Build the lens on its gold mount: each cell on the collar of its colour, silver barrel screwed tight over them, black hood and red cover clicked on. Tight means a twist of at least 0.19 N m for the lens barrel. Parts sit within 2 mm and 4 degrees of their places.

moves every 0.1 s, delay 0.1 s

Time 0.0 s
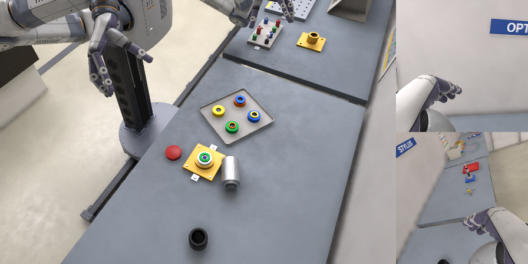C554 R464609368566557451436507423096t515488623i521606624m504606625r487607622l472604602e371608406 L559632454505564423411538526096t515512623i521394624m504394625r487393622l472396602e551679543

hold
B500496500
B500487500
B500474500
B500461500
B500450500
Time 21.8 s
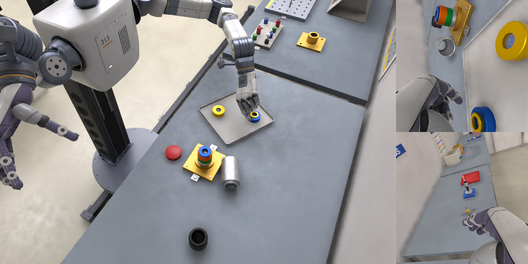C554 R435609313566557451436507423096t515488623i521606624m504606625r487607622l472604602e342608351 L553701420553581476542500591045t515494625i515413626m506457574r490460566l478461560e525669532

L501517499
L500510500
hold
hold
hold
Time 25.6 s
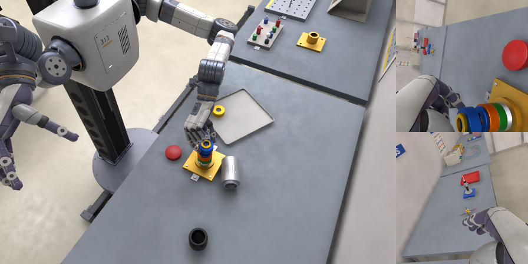C554 R434610313566557451436507423096t515488623i521606624m504606625r487607622l472604602e342608351 L507687372536581455578500562028t515484624i515427625m506456563r490458556l478458551e525666484

hold
L500501500
hold
hold
hold
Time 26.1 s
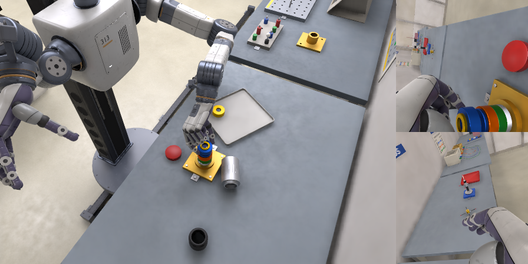C554 R434609313566557451436507423096t515488623i521606624m504606625r487607622l472604602e342608351 L506688372536581454578500562028t515485624i515427625m506456563r490458556l478458551e525666484

hold
L500500500
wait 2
L500503500
L501506500
L501507500
L501506500
L500505500
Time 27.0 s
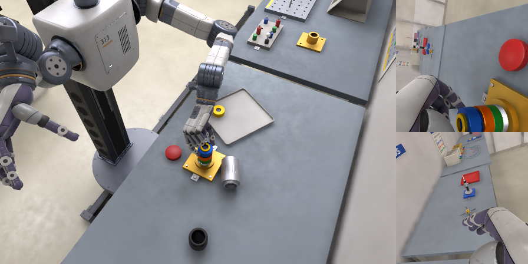C554 R435609313566557451436507423096t515488623i521606624m504606625r487607622l472604602e342608351 L507690371536581454578500562028t515485624i515427625m506456563r490458556l478458551e525668484

L500504500
L500504500
L500503500
L500502500
hold
hold
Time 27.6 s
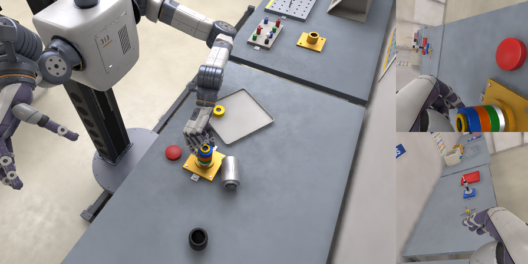C554 R434609314566557451436507423096t515488623i521606624m504606625r487607622l472604602e342608351 L507692371536581454578500562028t515484624i515427625m506456563r490458556l478458551e525669484

Lt500492499i500507499
L500500500t501500500i501500500
Lt500502500i500498500
L500498501t500504500i500496500
L500489506t500510500i500488500m500501503r500501502l500501501
L500479514i500488500m500500506r500503503l501502505
L502476531500497500500t500505500m500500506r500501506l500501504e510487525
L506481548501494501500m500500506l501502504e512489543
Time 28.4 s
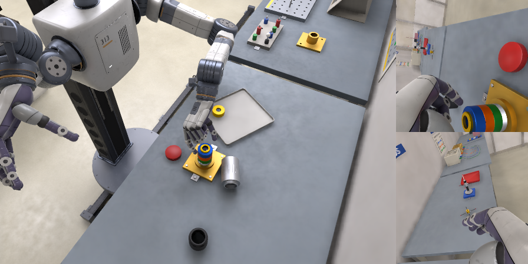C554 R435610313566557451436507423096t515488623i521606624m504606625r487607622l472604602e342608351 L507686375536581454578500563045t515495624i515414625m506456567r490460559l478460553e526667486

L510491560502490502500t501499500m500500505r500501503l500501504
L512499564502488503500m500500504r500500502l501501504
L513508565502487502500t500499500r500500502
L514514565502486502500r500499503
L514519560502487502500m500500501r500500502l500500501
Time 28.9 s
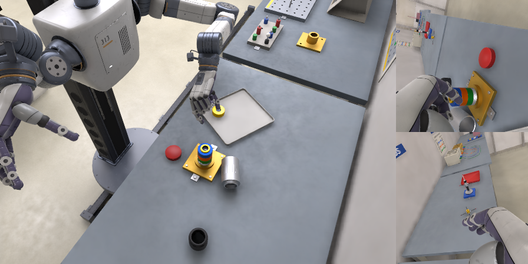C554 R435609313566557451436507423096t515488623i521606624m504606625r487607622l472604602e342608351 L512685405542583463565501576045t515494624i515412625m506456573r490460564l479461559e529665513

L514522555502489501500
L512523542502493501500r500500501
L509522528
L504514513501499500500
L502506504
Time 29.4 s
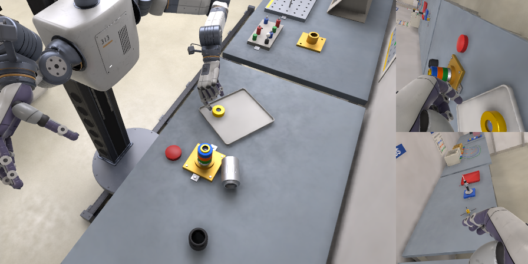C554 R435609314566557451436507423096t515488623i521606624m504606625r487607622l472604602e342608351 L518695427545585471554500584044t515494624i515412625m506456574r490460566l479461560e523667538

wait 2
L500500500
hold
L500501500
L502506499
L505512497499500500500
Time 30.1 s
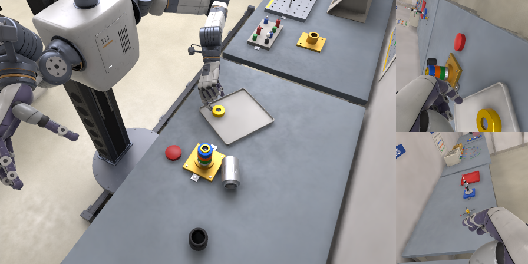C554 R435609314566557451436507423096t515488623i521606624m504606625r487607622l472604602e342608351 L519696427545585471554499584044t515494624i515412625m506456574r490460566l479461560e522668540

L506519497
L505524497
L502523498
L501518499
L500510500
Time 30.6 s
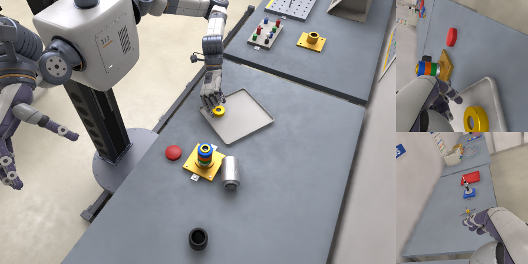C554 R435609314566557451436507423096t515488623i521606624m504606625r487607622l472604602e342608351 L521705426545584471554500584044t515494624i515412625m506456574r490460566l479461560e521672540

hold
hold
L500500500
hold
hold
hold
L500499500
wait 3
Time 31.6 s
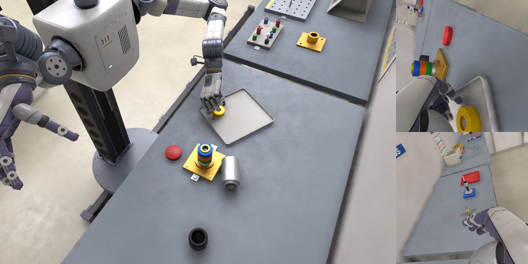C554 R435609313566557451436507423096t515488623i521606624m504606625r487607622l472604602e342608351 L521707426545584471554500584044t515494624i515412625m506456574r490460566l479461560e520673540

Lt500495500i500505500
hold
Li500505500
Lt500496500i500505500
Lt500496500i500505500
Li500505500
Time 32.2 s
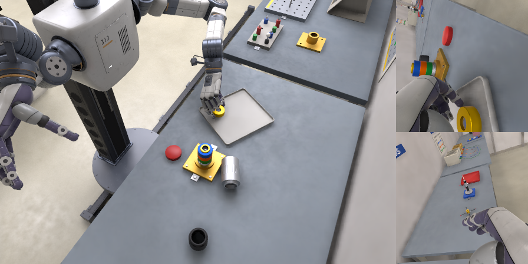C554 R435609313566557451436507423096t515488623i521606624m504606625r487607622l472604602e342608351 L521707426545584471554500584035t515488624i515420625m506456574r490460566l479461560e520673540

Lt500497500i500505500
Lt500496500i500505500
Lt500496500i500505500
Lt500499500i500501500
Lt501494499i501506499m500500499r500500499l500500499
Lt501489499i501512498m500500497r500500497l501500497
Lt501486498i501515497
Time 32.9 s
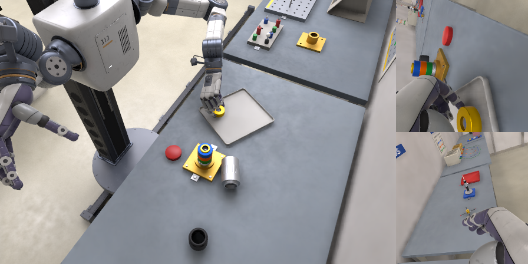C554 R435609313566557451436507423096t515488623i521606624m504606625r487607622l472604602e342608351 L521707426545584471554500584028t515484624i515425625m506456574r490460566l479461559e520673540

Lm500500497r500500497l501499497
L499494497t501484498i502515497m500500497r500500497l501499497
L498485492i502515497m500500497r500500497
L496475482500501501500m500500497r500500497l500500498
L493469470500504501500
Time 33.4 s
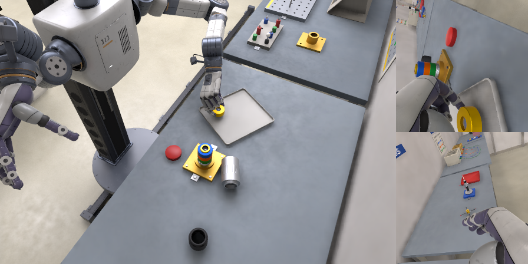C554 R435609314566557451436507423096t515488623i521606624m504606625r487607622l472604602e342608351 L520703424545584471554500584027t515483625i515426625m506456569r490460561l480460554e521672538

L491467461500506500500m500500497r500499497l500500498e517489455
L489469457500509500500e516486452
L489472455500510500500t501485497m500500497l500499498
L489475453500511500500m500500497r499499499
L488477452500511500500
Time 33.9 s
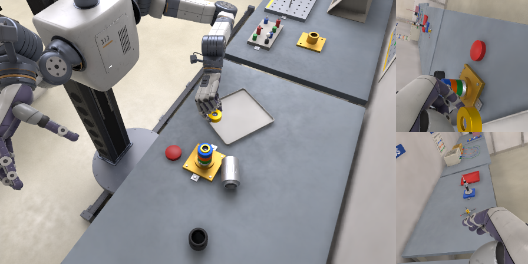C554 R435609313566557451436507423096t515488623i521606624m504606625r487607622l472604602e342608351 L515688404540585465565501576027t515483624i515426625m506456564r491459557l479460552e528667517

L488479451499511500500
L488482451499510499500m500499500r500499499l500499499
L488487450499508499500
L489495456499506500500
L492505466499503500500
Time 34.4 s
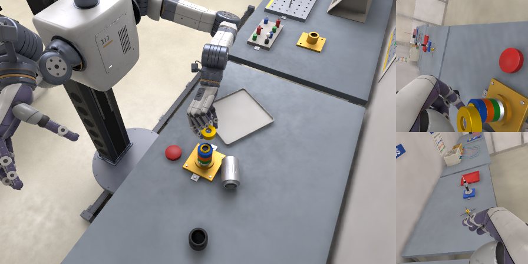C554 R435609313566557451436507423096t515488623i521606624m504606625r487607622l472604602e342608351 L509680379534584459577500564027t515483624i515426625m506455563r490458556l478458551e528662491

L495509480
L498506492
L500502499
L500500500
hold
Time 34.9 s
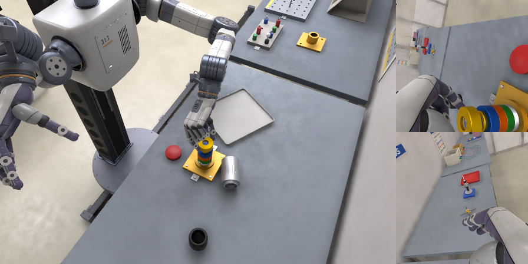C554 R435609314566557451436507423096t515488623i521606624m504606625r487607622l472604602e342608351 L507682372533584458578501563027t515483624i515426625m506455563r490458556l478458551e526663482

L500500500
L500504499
L499508499
L499509499
L500506500
L500505500
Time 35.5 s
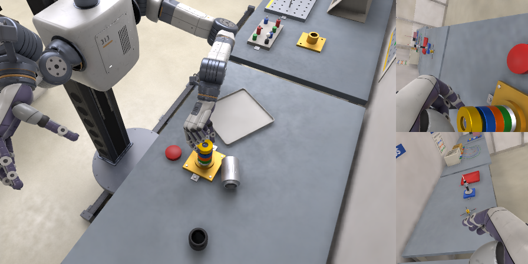C554 R435609313566557451436507423096t515488623i521606624m504606625r487607622l472604602e342608351 L507685371533584457578501563027t515483624i515426625m506455563r490458556l478458551e525664482

L500504500
L500504500
L500504500
hold
hold
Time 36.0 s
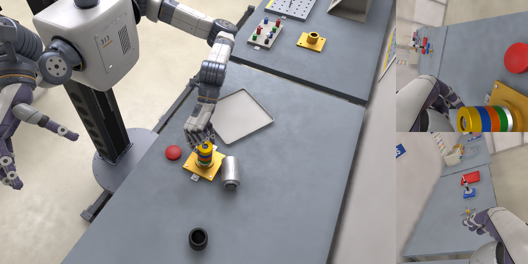C554 R435609314566557451436507423096t515488623i521606624m504606625r487607622l472604602e342608351 L507687371533584457578501563027t515483624i515426625m506455563r490458556l478458551e525665482

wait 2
Rr500499500
Ri501500500m501500500r500480501l501492504
Ri502500500m502500500r501448487l503463506
Ri502500500r502438457l507439486
Rr502459447l506447460
Rr502487461l505474456
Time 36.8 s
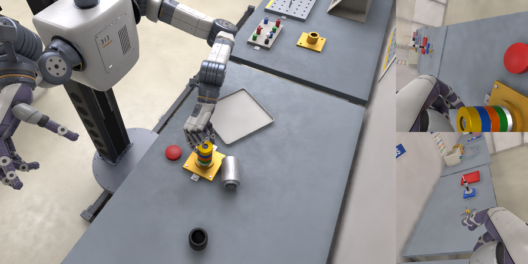C554 R434609314566557451436507423096t515488623i523605624m506606625r488553606l474564607e342608351 L507687371534584458578501563027t514483624i515426625m506455563r490458556l478458551e525665482

Rr501499488
Rr500500498
R501501500502500499500t500505501i500493501m500494500r500500497l500501495 Lt501489498i501512498r500499500
R508504502512498496500t500512501i500492501m500488500 L500500500t500496500i500504500r500499500
R515507504523496492500t500508501i501493501 Lt500501500i500499500r500501500
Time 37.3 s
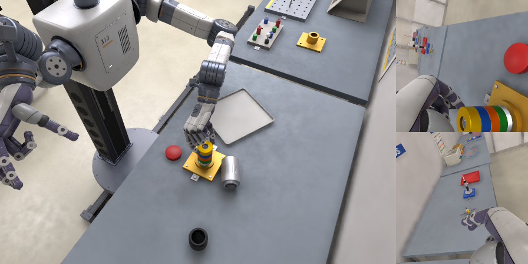C554 R435610314566557451436508423096t515489623i523604625m506605625r490540568l479539562e342608351 L507687371534584458578501563028t514483624i515426625m506455563r490458556l478458551e525665482

R522512505533494488500t500506500i501495500m500495500 L500499499t500503500i500497500r500501500
R526515506540493486500t500504501i500497500m500498500l500500499 L500498500t500505500i500495500
R528518506543492484500t500513501i499493501m500495500r500500498l500500498 L500489507t501512500i501487500m500501505r500501504l501502502
R529519507544492483500t499500500i500499500m500499500r499500500l501500500 L502479517t501508500i500490500m500500506l500502505
R529521508544493482500t500497499i500501500r500500501l500500501 L506472535500499500500m500500506r500501507l500501504
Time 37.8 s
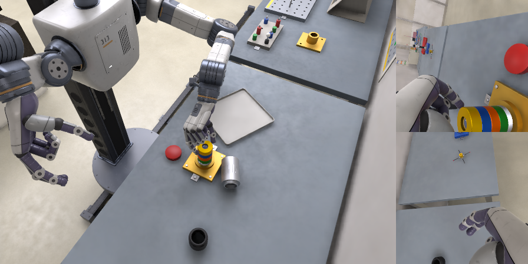C554 R446616318581558491450560437076t515502625i523593626m506593625r490540565l479539559e348612344 L507686372533584458578501563038t514490624i515419626m506455564r490458557l478459551e525665483

R530522509543493482500l500500501 L510473551500498500500m500500506l500501506e513486546
R530523509543494481500 L514477562500497499500m500501505r500500504
R531524510543495481500 L515481567499496499500l501500504
R530525510543496480500 L516486569499496499500t500499500r500500502
R530526510543497481500e517570490 L517489569500496499500m500500501
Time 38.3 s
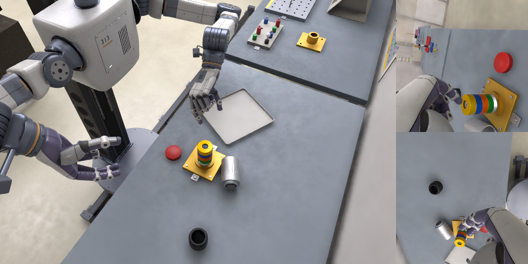C554 R461625324593518532482598496080t515499624i524594626m506594625r490540566l479539560e355632334 L512673397536583458575501566045t515494624i515413625m506456573r490459565l479461559e530659506

R530526511543498481500e521576496 L517492568500496499500
R531526512543500481500e520578505 L516494564500496499500
R531526514544502482500e522582513 L514497554
R530526515544503483500e522579522 L511499540500499500500
R529525515545504485500 L506501522
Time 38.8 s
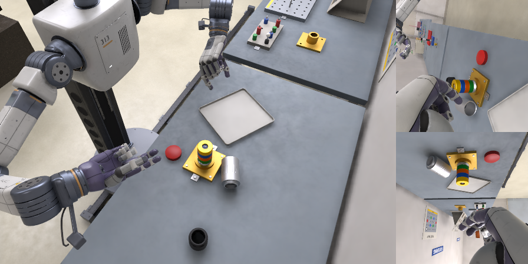C554 R477636329589463526513575565080t515499624i524594626m506594625r490540566l479539560e365670334 L520669429541582459571500571044t515494624i515413625m506456574r490459566l479461560e525658538

R529524515545505486500
R528523515545506489500
R529523515546507492500 L500500500
R527520515546508495500
R527519515547508497500
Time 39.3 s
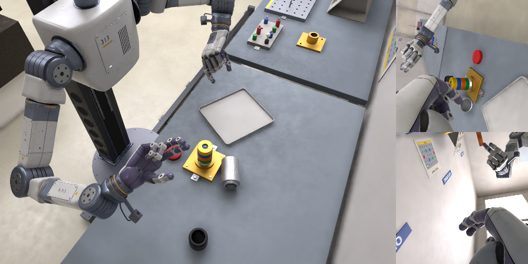C554 R491647334578442477531504595080t515499624i524594626m506594625r490540566l479539560e376703352 L522669434541582459571500571044t515494624i515413625m506456574r490459566l479461560e523657544

R526518515547507500500
R525518514547506503500
R524517512547505506500
R524516511547504508500
R523515509546502510500
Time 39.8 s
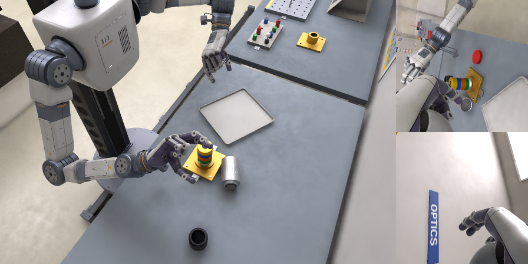C554 R504657339573481434542435564080t515499624i524594626m506594625r490540566l479539560e387719370 L522669434541582459571500571044t515494624i515413625m506456574r490459566l479461560e523657544

R523516508545500512500
R522516506544497515500
R521517505544495517500
R520517504543492519500e537481477
R520519503543490520500e536479478
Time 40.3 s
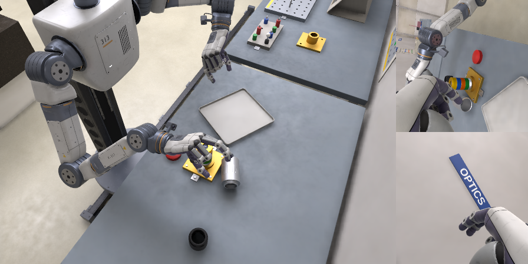C554 R515668343570547446558419504080t515499624i523594626m506594625r490540566l479539560e402716366 L522669434541582459571500571044t515494624i515413625m506456574r490459566l479461560e523657544

R519519502542488521500
R517520501541486521500
R516520501539484521500
R515521501539481521500
R514521501537479521500
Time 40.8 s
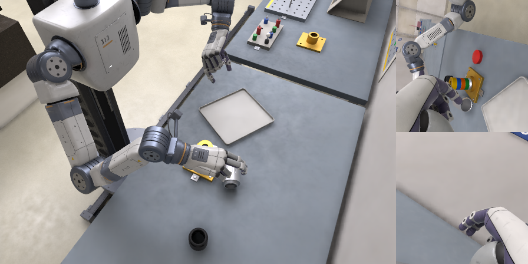C554 R523679347550586510585454472080t515499624i523594626m506594625r490540566l479539560e418704356 L521669434541582459571500571044t515494624i515413625m506456574r490459566l479461560e523657544

R512522501536478521500e537473495
R509519501531479519500
R506515501524483515500
R503509500513490508500
R501504500505496503500
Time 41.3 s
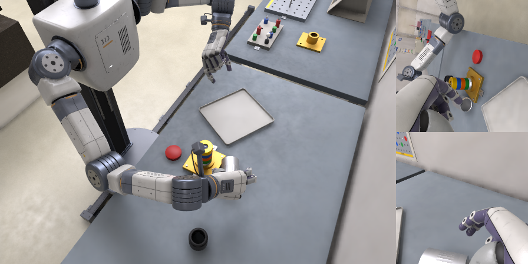C554 R527689349508574567600497491080t515499624i523594626m506594625r490540566l479539560e435691352 L522669434541582459571500571044t515494624i515413625m506456574r490459566l479461560e523657544

hold
hold
hold
R501507505
R501515509
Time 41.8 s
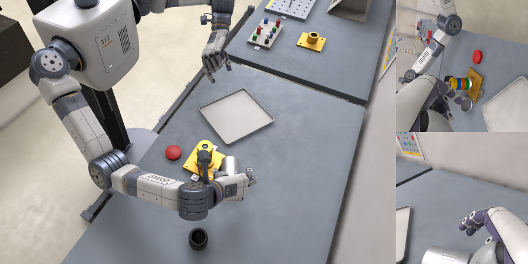C554 R527689350504571571600500495080t515499624i523594626m506594625r490540566l479539560e437690352 L522669434541582459571500571044t515494624i515413625m506456574r490459566l479461560e523657544

R501525511
R501530509
R501530506
R500524503
R500513501
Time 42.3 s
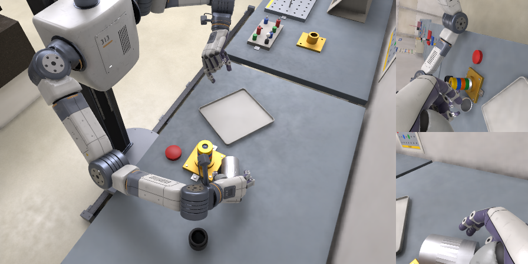C554 R528702354504571571600500495080t515499624i523594626m506594625r490540566l479539560e434696356 L522669434541582459571500571044t515494624i515413625m506456574r490459566l479461560e523657544

hold
R500501500
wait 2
Rt500506500i500497500m500495500
hold
Rt500506500i500497500m500495500
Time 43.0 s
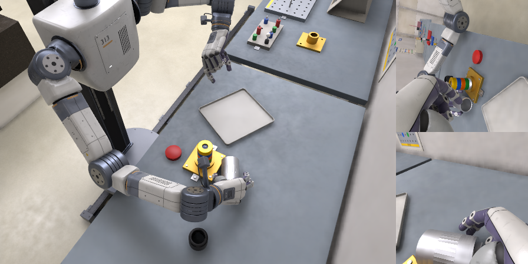C554 R528704354504571571600500495075t515502624i523593626m506591625r490540566l479539560e434697357 L522669434541582459571500571044t515494624i515413625m506456574r490459566l479461560e523657544

Rt500506500i500497500m501495500
Rt500505500i500497500m501495500
Rt500505500i500497500m500495500
Rt500505500i500497500m500495500
Rt500505500i500496500m500495500
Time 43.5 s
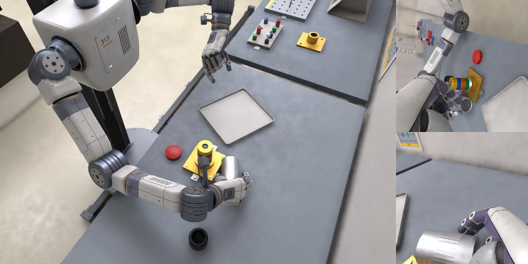C554 R528704354504571571600500495061t515510624i523588626m506584625r490540566l479539560e434697357 L522669434541582459571500571044t515494624i515413625m506456574r490459566l479461560e523657544

Rt500504500m500495500
Rt500499500i500496500m500500499
Ri500496500
Ri500496500
Ri500496499
Ri500496500m500500501
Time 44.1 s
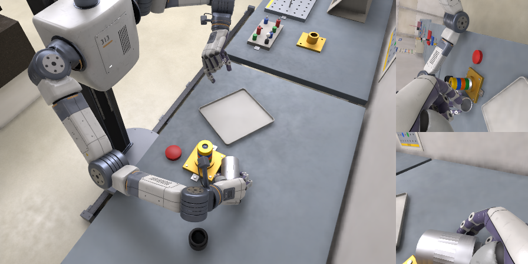C554 R528704354504571570600500495056t515511624i523582626m506582625r490540566l479539560e434697357 L522669434541582459571500571044t515494624i515413625m506456574r490459566l479461560e523657544

Rt501513499i500495500m500495500r500500499l500500499
Rt502528496i499489499m499488498r500500497l501500497
Rt503538491i499483497m499483496
Rt502535491r500500497l501501497
R500493500t503536490i498480496m500482495r500500497l501500497
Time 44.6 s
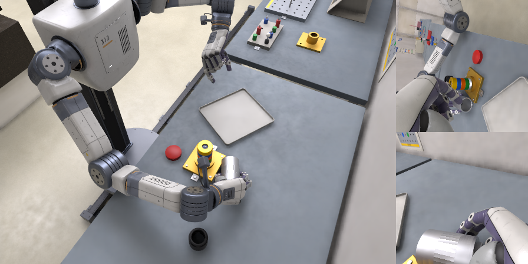C554 R528704354504571571600500495052t515514624i524581626m506580625r490540564l479539557e434697357 L521669434541582459571500571044t515494624i515413625m506456574r490459566l479461560e523657544

R499481501r500500497
R497469503497498495500t503536490r500500497l500500498
R495464505492495488500
R493464506487492483500r500501497l500500498
R492467507485490481500
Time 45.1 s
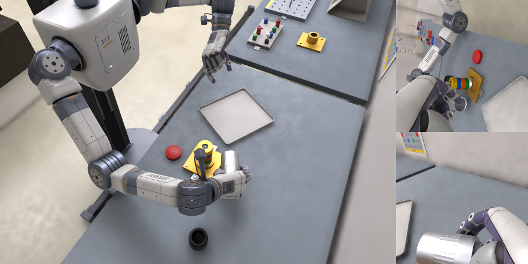C554 R527695355507574567600493498051t515514624i523580625m506580625r491540560l479540554e433696355 L522669434541582459571500571044t515494624i515413625m506456574r490459566l479461560e523657544

R491471507483489480500l500501498
R491474507482489480500r499501498
R491476508482488481500
R491477509482487481500
R492478508481487483500r500502499l500501499
